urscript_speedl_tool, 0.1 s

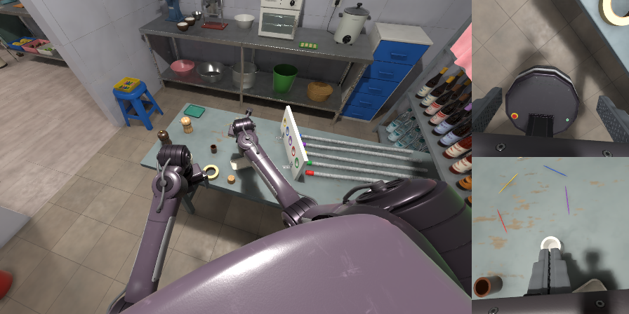R 24 633 589, -1 83 56, 97 15 -20, 1. L -161 587 279, 0 100 0, 89 0 46, 110. Camera 743, 0 80 60, 100 0 0

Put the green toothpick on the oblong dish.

speedl(in_tool([-0.031, 0.022, -0.018, -0.03, -0.51, 0.43]), a=5) # right
rq_move(255) # right
speedl(in_tool([0.000, 0.000, 0.000, 0.00, 0.00, 0.00]), a=5) # left
rq_move(0) # left
